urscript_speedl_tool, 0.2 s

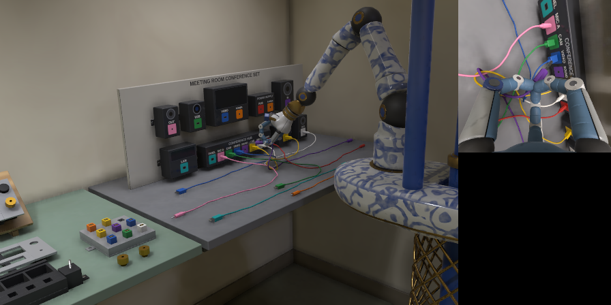R 115 425 1702, -61 74 29, 6 -32 95, 1, tips 0 -9 133, 5 3 130, -8 6 133. Base. Camera 526, -1 26 97, 100 5 0

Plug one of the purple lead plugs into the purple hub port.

speedl(in_tool([-0.073, 0.061, 0.062, -0.42, -0.19, 0.49]), a=5)
rq_move(254)
set_thumb([0.000, 0.000, 0.000])
set_index([0.000, 0.000, 0.000])
set_middle([0.000, 0.000, 0.000])
set_base([0.000, 0.000, 0.00])
